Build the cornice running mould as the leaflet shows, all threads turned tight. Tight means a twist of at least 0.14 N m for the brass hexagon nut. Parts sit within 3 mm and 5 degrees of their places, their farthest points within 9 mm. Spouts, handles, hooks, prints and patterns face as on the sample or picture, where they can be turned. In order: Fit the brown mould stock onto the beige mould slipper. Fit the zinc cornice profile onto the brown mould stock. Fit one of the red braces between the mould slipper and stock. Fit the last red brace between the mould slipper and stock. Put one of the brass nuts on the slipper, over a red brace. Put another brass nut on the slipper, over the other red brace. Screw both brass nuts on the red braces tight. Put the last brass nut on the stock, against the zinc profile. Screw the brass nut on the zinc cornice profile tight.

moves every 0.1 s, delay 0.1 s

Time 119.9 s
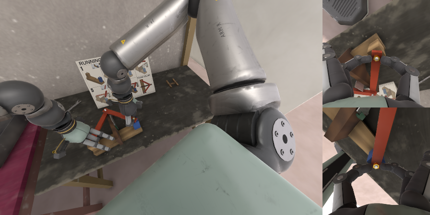C551 R466620323500600500507500600017t500481629i523603629m500516630r477602629e527509343 L421622293500600500401500511018t500518629i523399631m500483630r477397629e382523236

R502500500500505500500t500505500m500495500 L501499499500508500500t500495500m500505500
R502499500500509500500 L501499499500513500500
R501499499500513500500t500502499i500499501m500495498 L501499499500516500500t500497499i500498498m500505498r500501501
R501500499500525500500i500497503r500498502 L501499499500526500500t500498498i500499499r500503503e503494501
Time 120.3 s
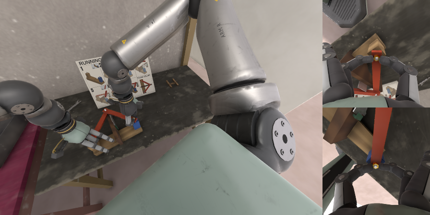C551 R466620323500600500517500599010t500485629i523603629m500512630r477602629e528509344 L421622293500600500403500525010t500515629i523400632m500487630r477397629e382523236

R501500499501541501500t500503499i500496503m500496498r500497503 L501500499500541500500t500497498m500504498r500504503
R501500499501550501500r500496503e500506503 L501500499500550501500i500499499
R501500499500553500500r500496503 L501500499500553500500i500499499
R501500499500554500500i500498502 L500500499500554500500t500497499i500499499m500504499r500502502e505491501
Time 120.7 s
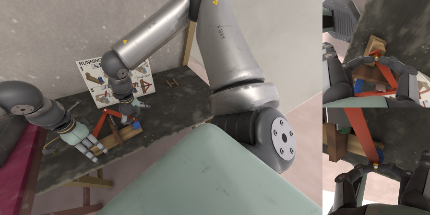C551 R466620323500600500563500578008t500485628i523599632m500511630r477600632e528511345 L421622293500600500428500569008t500514628i523401633m500489629r477401632e384520236

R501500499500554500500 L500500499500554500500i500499499m500505498r500502502
R501500499500554501500i500498502m500496498r500499501 L500500499500554501500t500496499i500499499m500506498r500503503
R501500499500555501500e500507503 L500500499500555500500t500495498i500499499m500507497e506491502
R501500498500553500500r500498501 L500500499500553500500i500499499
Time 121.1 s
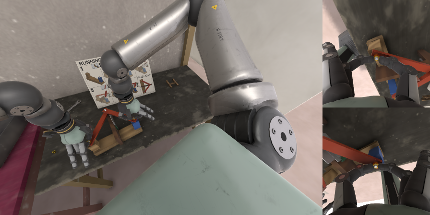C551 R467620323500600500600500498008t500486629i523597634m500511630r477597633e529515347 L421622293500600500510500599008t500514628i523404635m500489630r477403634e386515236

R500500498500554500500 L500501499501554500500t500494497i500499499m500509495r500500499
R500500499500554500500r500499501 L500501500501554500500i500499499m500510495r500500499e507491502
R500500499500554500500 L500500500500554501500t500493497i500500499r500501500
R500500499500553500500i500499500e498506502 L501500500500554501500m500511494
